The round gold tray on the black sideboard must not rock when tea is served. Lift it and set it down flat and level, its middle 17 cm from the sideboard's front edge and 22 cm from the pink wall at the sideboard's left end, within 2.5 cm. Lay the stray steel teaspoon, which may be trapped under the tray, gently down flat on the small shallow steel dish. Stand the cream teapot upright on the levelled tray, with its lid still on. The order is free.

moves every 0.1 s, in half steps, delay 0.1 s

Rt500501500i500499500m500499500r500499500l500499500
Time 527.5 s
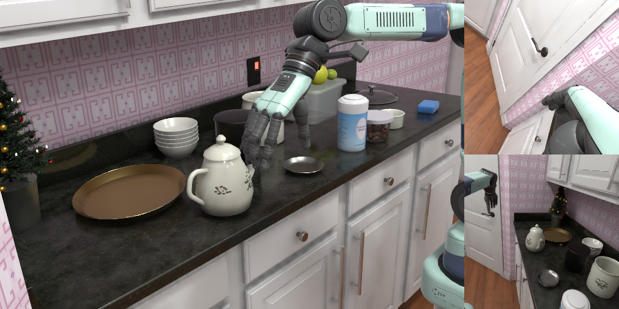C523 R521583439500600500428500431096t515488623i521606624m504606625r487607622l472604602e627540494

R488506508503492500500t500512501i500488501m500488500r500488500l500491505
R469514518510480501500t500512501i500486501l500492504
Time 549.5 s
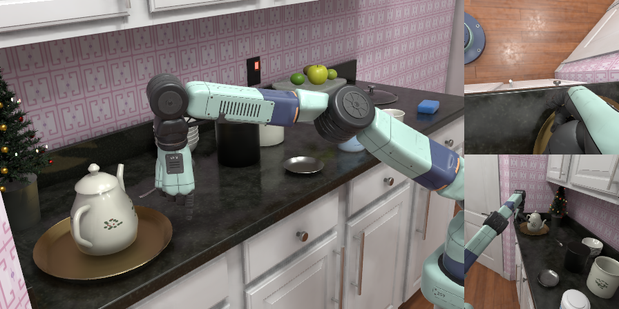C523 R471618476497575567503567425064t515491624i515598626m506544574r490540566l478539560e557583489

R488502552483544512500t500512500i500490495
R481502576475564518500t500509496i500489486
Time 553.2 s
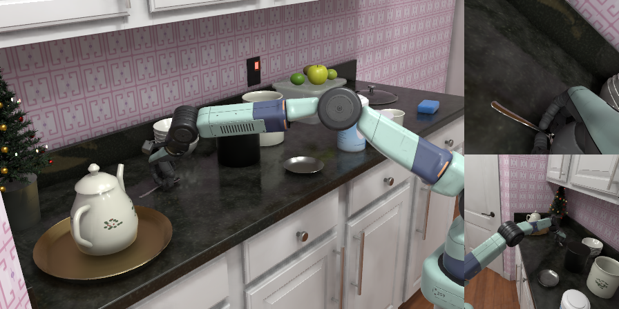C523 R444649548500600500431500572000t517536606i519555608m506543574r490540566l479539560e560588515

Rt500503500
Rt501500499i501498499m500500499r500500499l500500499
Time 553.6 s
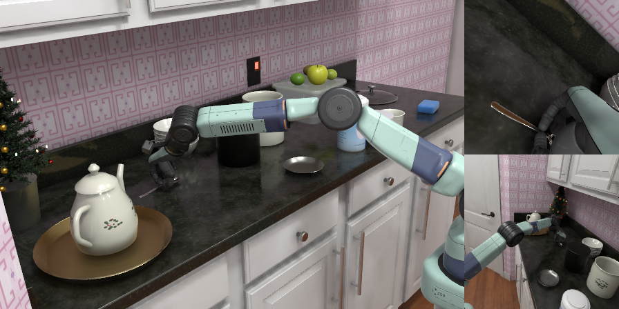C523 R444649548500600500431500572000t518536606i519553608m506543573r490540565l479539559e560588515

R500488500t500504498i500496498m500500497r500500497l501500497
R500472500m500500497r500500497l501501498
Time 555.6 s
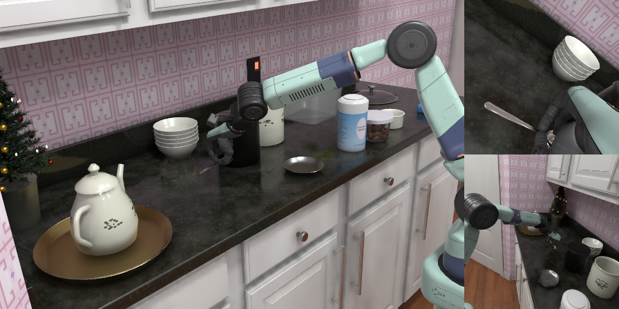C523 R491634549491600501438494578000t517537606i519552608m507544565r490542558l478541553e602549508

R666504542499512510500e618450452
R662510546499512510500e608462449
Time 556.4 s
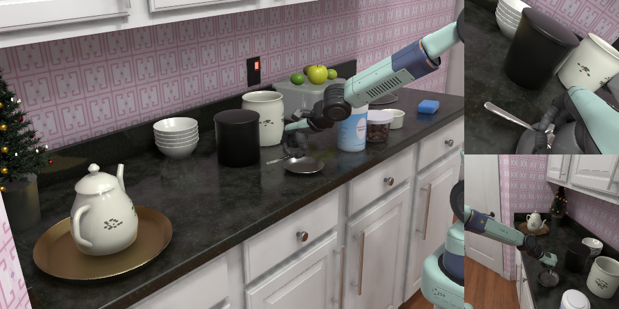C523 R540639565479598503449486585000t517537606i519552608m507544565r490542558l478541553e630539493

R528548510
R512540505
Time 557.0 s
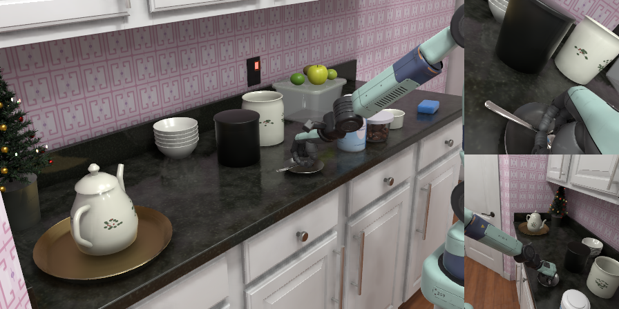C523 R543646567479598504450486586000t517538606i519552607m507544565r490542558l478541553e627540495

hold
hold
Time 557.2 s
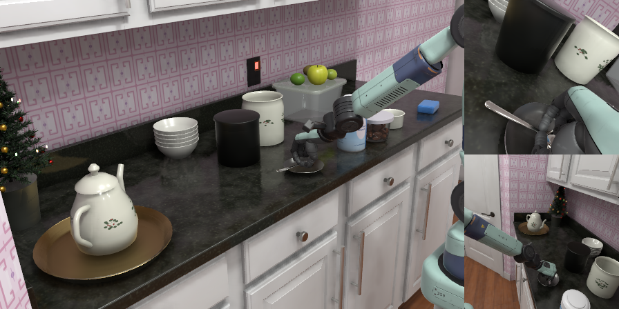C523 R543646567479598504450486586000t517538606i519552607m507544565r490542558l478541553e627540495

hold
Rt500503499i500498500
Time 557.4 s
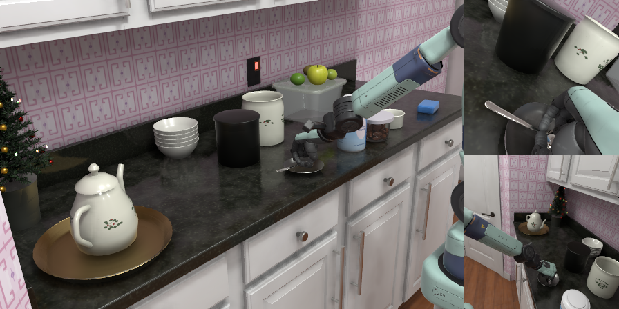C523 R543646567479598504450486586000t517538606i519552607m507544565r490542558l478541553e627540495

Rt500501500i500499500
Rt500498500i500501500
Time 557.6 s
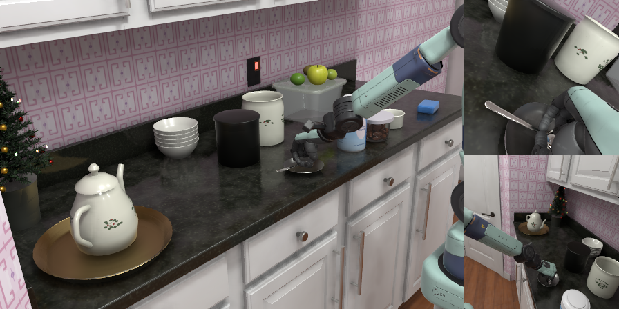C523 R543646567479598504450486586000t517538606i519552607m507544565r490542558l478541553e627540495

Rt500496501i499504500
Rt500494501i499508500m500500501r500500501l500500501
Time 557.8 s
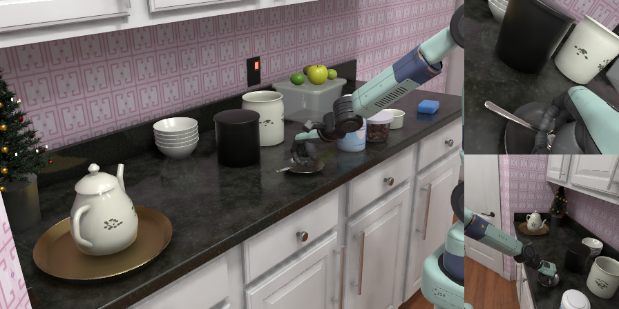C523 R543647567479598503450486586000t517536606i519554607m506544565r490542558l478541553e626540495

Rt500494500i499509500m500498504r500500503l501498503
Rt500499500i499505501r500499504
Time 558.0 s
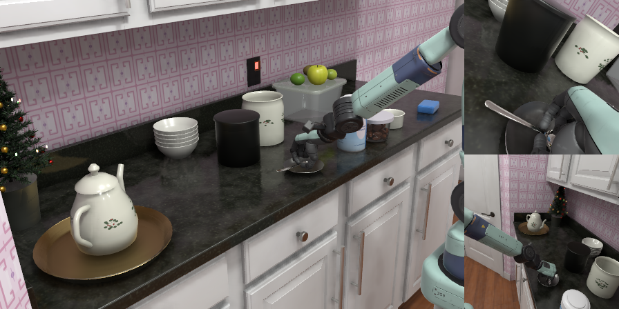C523 R543647567479598503450487586005t517532606i518560607m507544566r490542559l478540554e626540495

Rm500500506r500500504l501498503
R500494500m500501506r500501503l500499503
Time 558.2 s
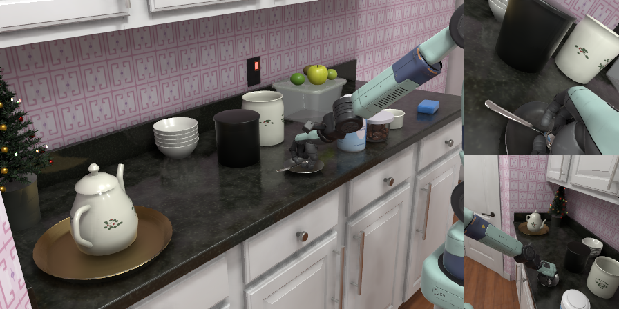C523 R543647567479598503450486586005t517533606i518562608m507543569r490541562l479539556e626540495

R504474498r500500502l500500502
R509452495500500497500t500491500i499508500r500500502l500500502
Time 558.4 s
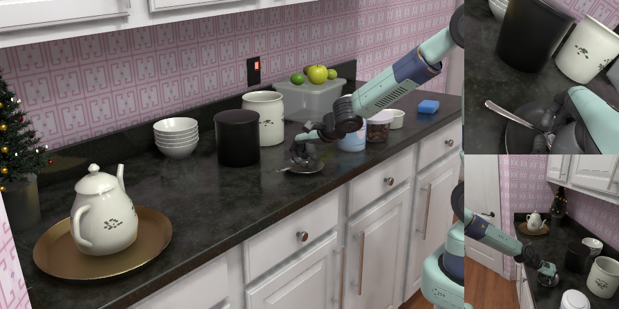C523 R543646567479598503450487586005t517533606i518562608m507543573r490542563l479539558e627540495

R514428483496500489500t498485500i498515499
R515412466491500480500t498486500r500500502l500500501
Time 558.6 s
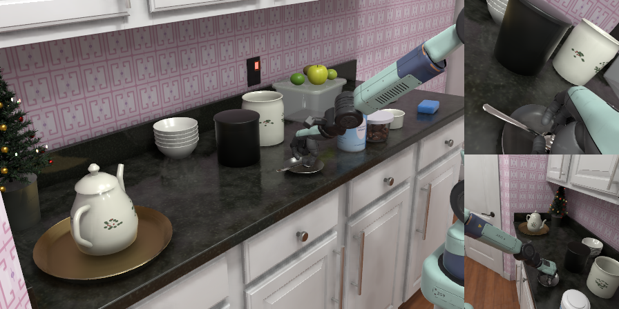C523 R545640566481598503450487586016t517525607i517569608m507544574r490541564l479539558e631539492

R515396448486500470500r500499501l500501501
R514392439483500467500t500497500r500499501
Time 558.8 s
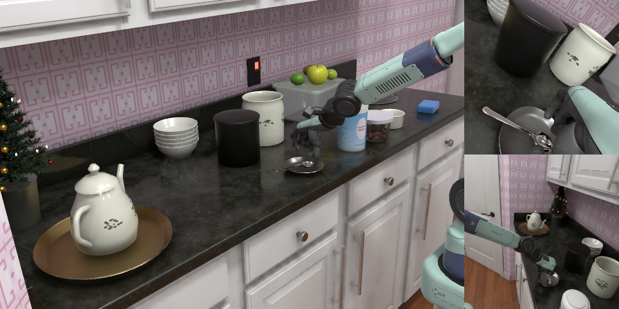C523 R546632562488599500450494586027t515518606i516576607m507544574r490541565l478539559e635538487

R512402442484500469500r500499501
R512424455488500474500
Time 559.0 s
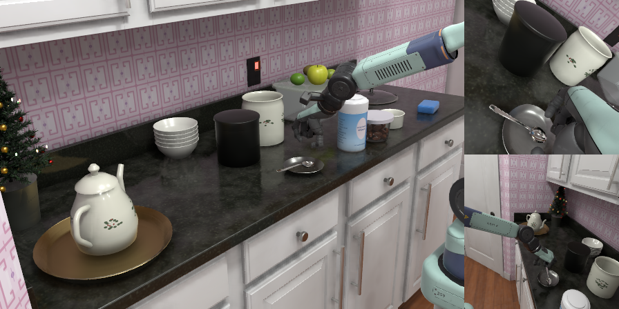C523 R548624557498600495450503586028t516517606i516577607m507544574r490540566l478539559e637538483

R507456472
R505480488
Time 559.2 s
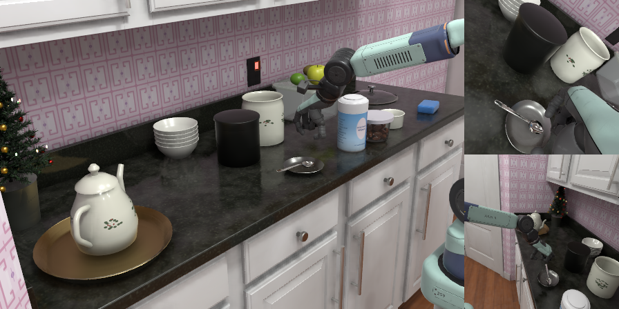C523 R549618554504600493450508586028t516517607i516577607m507544574r490540566l478539559e638538481

hold
hold
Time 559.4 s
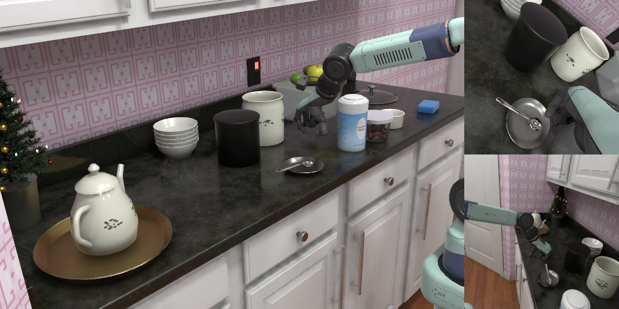C523 R549618553504600493450509586028t516517607i516577607m507544574r490540566l478539559e638538481

hold
hold
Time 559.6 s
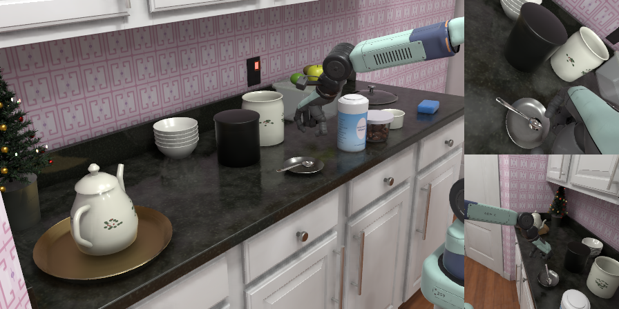C523 R549618553505600492450509586028t516517607i516577607m507544574r490540566l478539559e638538481

hold
hold
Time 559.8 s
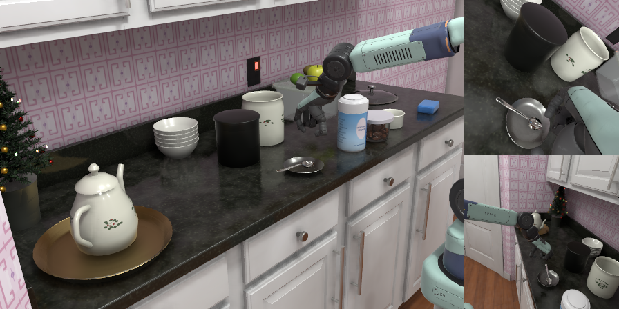C523 R549618553505600492450509586028t516517607i516577607m507544574r490540566l478539559e638538481

hold
hold
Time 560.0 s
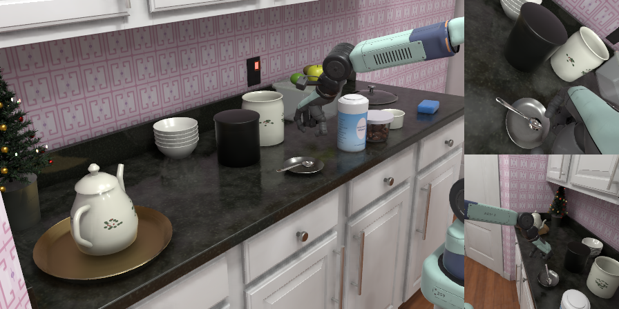C523 R549618553505600492450509586028t516517607i516577607m507544574r490540566l478539559e638538481

hold
hold
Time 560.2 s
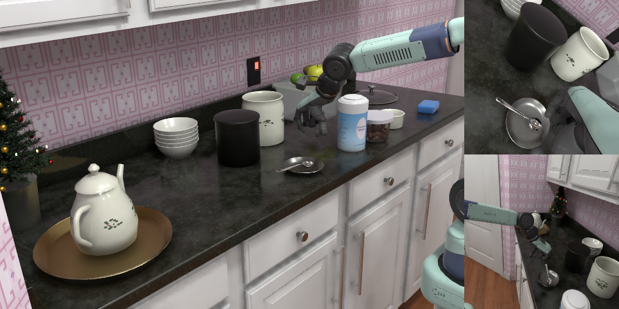C523 R549618553505600492450509586028t516517607i516577607m507544574r490540566l478539559e638538481

done
